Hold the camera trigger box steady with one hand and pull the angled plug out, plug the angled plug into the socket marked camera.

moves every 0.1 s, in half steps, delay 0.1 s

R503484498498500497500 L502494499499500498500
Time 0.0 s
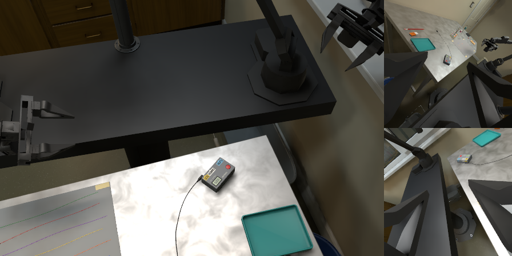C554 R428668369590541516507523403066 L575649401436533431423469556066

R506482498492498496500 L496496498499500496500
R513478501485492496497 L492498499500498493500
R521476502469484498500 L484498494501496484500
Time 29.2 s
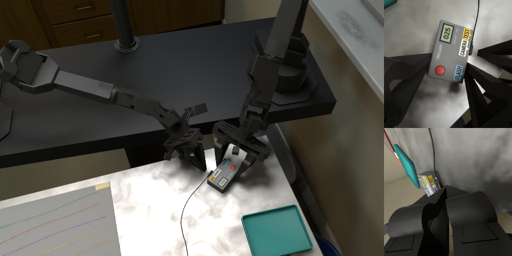C554 R504711369562565456450576541000 L515711365466583456421499561049

L510546535517504493500
L511550536519504492500
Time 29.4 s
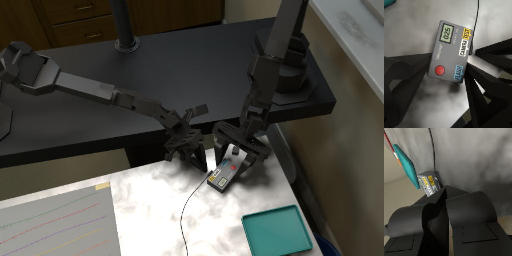C554 R504711369562565456450576541000 L515711365466583456420499561049

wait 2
R513466494 L512552541519506492500
R514464492 L511554544520506491500
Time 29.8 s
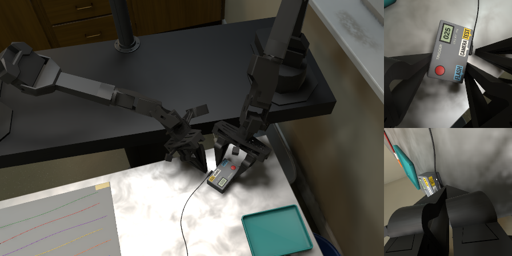C554 R504711369562565456450576541000 L515711365466583456420499561049

R516462491
R517462490
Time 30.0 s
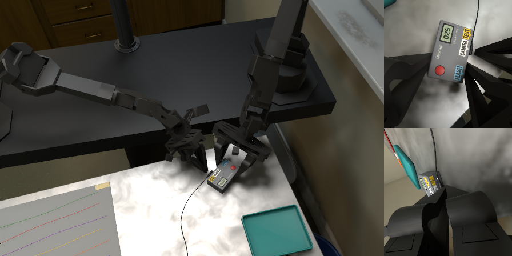C554 R505711369562565456450576541000 L515711365466583457421499561049

R519460482 L509556547521506492500
R516458471497502490500 L504556551523508491500
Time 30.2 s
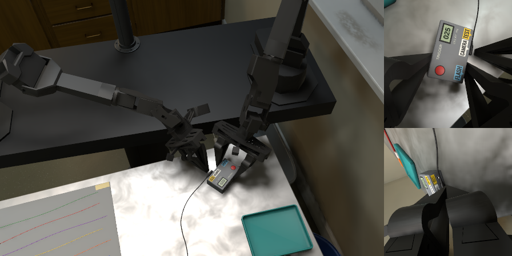C554 R505710368562565456450576541000 L515711365466583457421499561049

R514452458496504488500 L502556558523510491500
R512448448 L496556564526514492500
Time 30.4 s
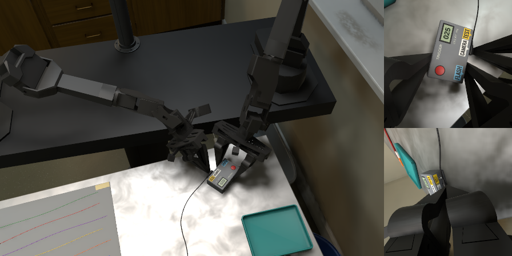C554 R506710368562565456450576541000 L515711365466583457421499561049

R512442440495506486500 L491558567
R510438434 L489558571527516490500
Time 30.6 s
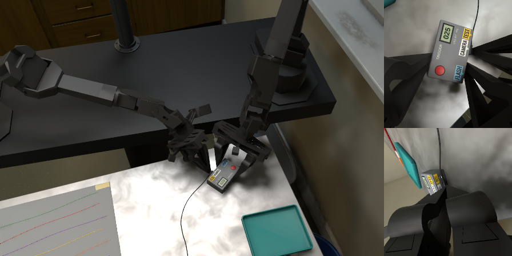C554 R507710368562565456450576541000 L515712365466584457421499561049

R506440432 L486558571
R507440437 L488558570
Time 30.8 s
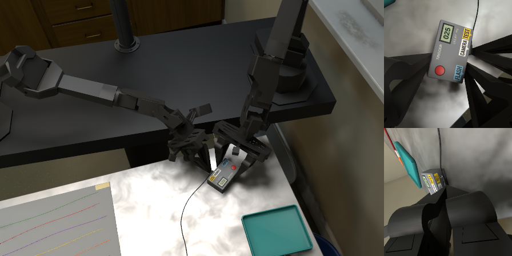C554 R507709368562565456450576541000 L515712365466584457421499561049

R505436462495504486500 L496556559523512491500
R501438494497502490500 L505554548520506493500
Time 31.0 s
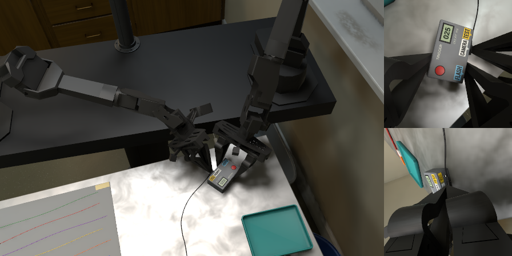C554 R507708365563563455452577541000 L515712365466584458421499561049

R500446524499498491500 L508552543519504492500
R501442533 L511552539
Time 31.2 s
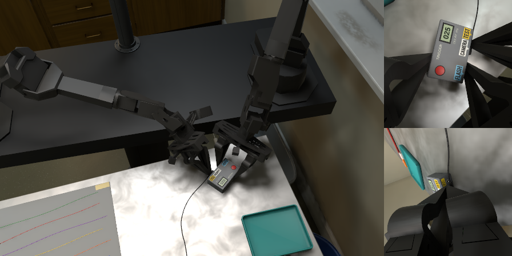C554 R506709365562564455451577541000 L515712365466584458421499562049

R505442535499496491500 L511552539517502493500
R507442527
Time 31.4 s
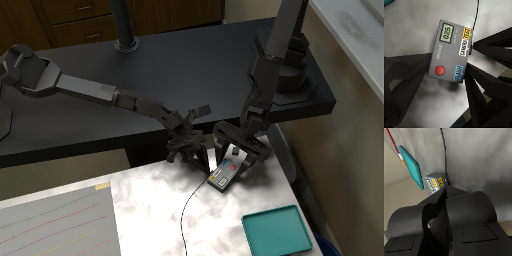C554 R506709368562564455451577541000 L515712365466584458421499562049

hold
hold
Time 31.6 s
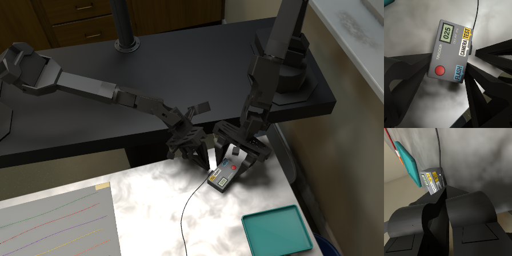C554 R506709370562564456450576541000 L515712365466584458421499562049

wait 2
R507434507499498488500 L505532524511502495500
R505428511 L501512509503500498517
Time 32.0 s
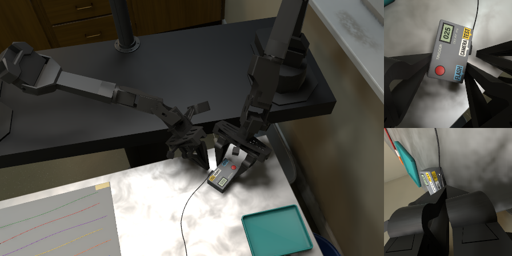C554 R505709370562564456450576541000 L515712365466584458421499562049

R500422517 L496498498498498501500
R495418521499498488530 L492474481491498504500
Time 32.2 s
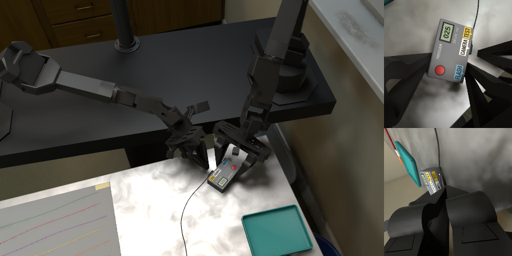C554 R505709370562564456450576541000 L515713366466585459421499562066

R487412526 L491468480489498505500
R481406528497498490500 L491464484491500504500
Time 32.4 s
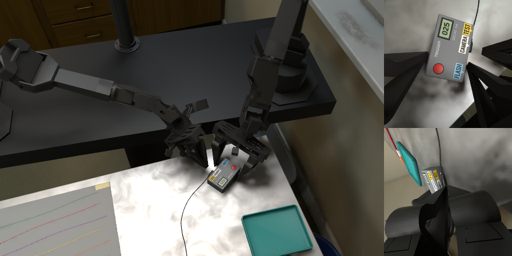C554 R504707371563564456450576541029 L515713366466584458421499561066

R474394533 L497462492493500505500
R470384534 L506456501495500503500
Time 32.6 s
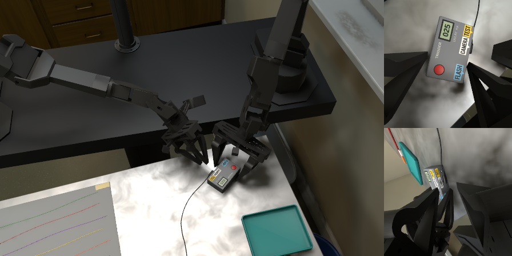C554 R502704373563564456450576541030 L515712366466584458421499561066

R468378535499498491500 L511430505
R470376534 L515404507493498505500
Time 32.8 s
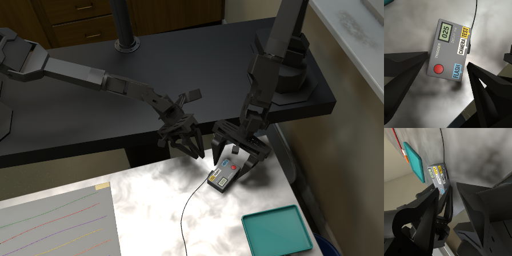C554 R499699376563564456450577540030 L515710366466584458421499562066

R473382531 L520382515
R475388527 L525370519
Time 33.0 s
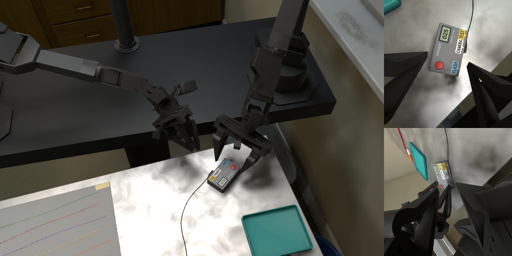C554 R496694378563564456450577540030 L517704368465584458421498561066

R479398522 L528372522
R483406517 L528382522
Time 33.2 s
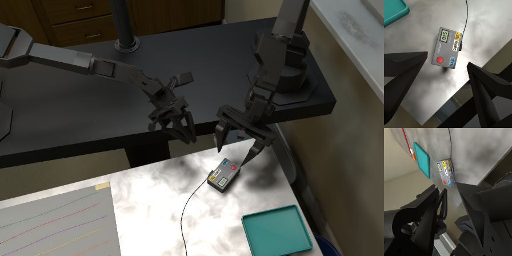C554 R494689380563564456450577540030 L519695370465584458421498561066

R489418513 L524404517
R493428510 L516424508
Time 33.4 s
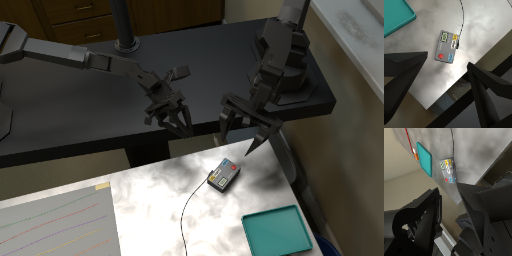C554 R493685380563564456450577540030 L521688373465584458421498561066

R496438508 L510446500
R497444507 L504462495
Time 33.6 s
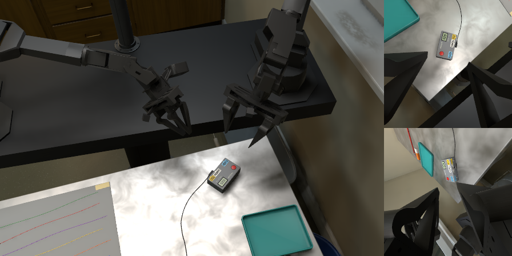C554 R493684381563564456450577540030 L522684374465584458421498562066

hold
hold
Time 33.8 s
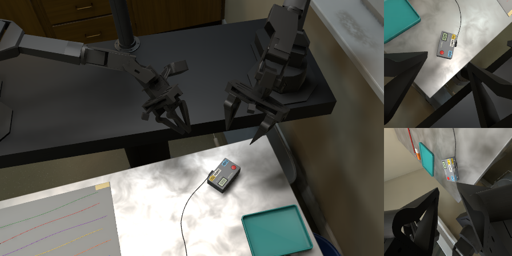C554 R492683381563564456450577540030 L523683375465584458421498562066

hold
hold
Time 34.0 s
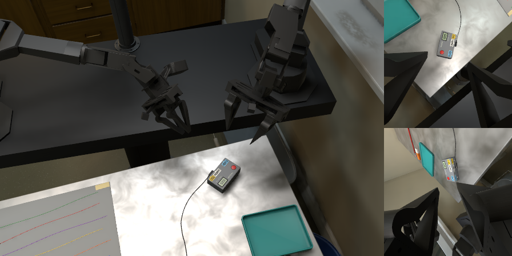C554 R492683381563564456450577540030 L523683375465584458421498562066

hold
hold
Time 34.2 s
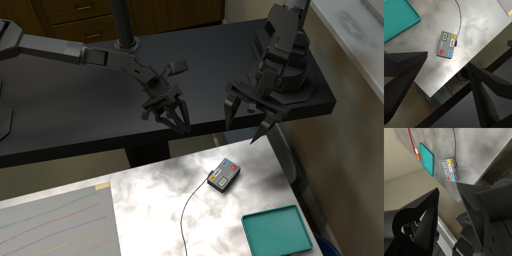C554 R492683381563564456450577540030 L523683375465584458421498562066

hold
hold
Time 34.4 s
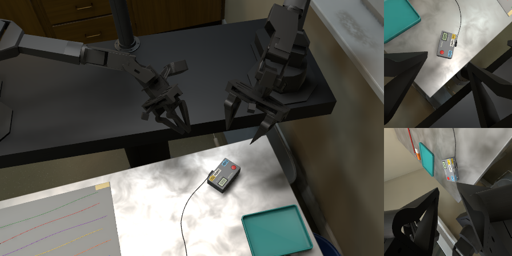C554 R492683381563564456450577540030 L523683375465584458421499562066

hold
hold
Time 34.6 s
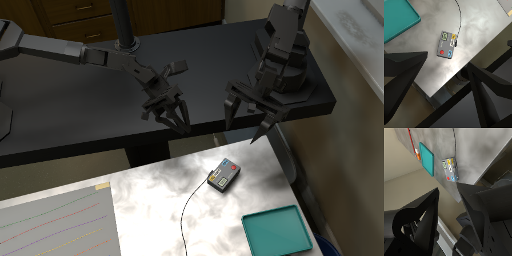C554 R492683381563564456450577540030 L523683375465584458421499562066

done
